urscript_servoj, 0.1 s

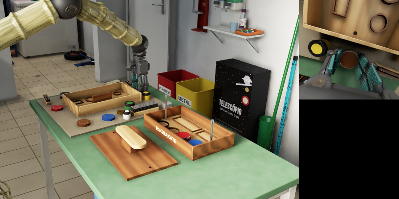R joints 118 2 29 67 -32 -60 23, 918 -21 33, -1 -1 -100, -15 99 -1, 49. Torso joints 526. Camera 291 -1533 633, 38 85 -37, 91 -41 0
servoj([2.0563, 0.0297, 0.5086, 1.1686, -0.5513, -1.0390, 0.3938])
rq_move(143)
set_torso([0.526])

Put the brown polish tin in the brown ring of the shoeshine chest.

servoj([2.0687, 0.0442, 0.5300, 1.1703, -0.5693, -1.0614, 0.4009])
rq_move(161)
set_torso([0.527])
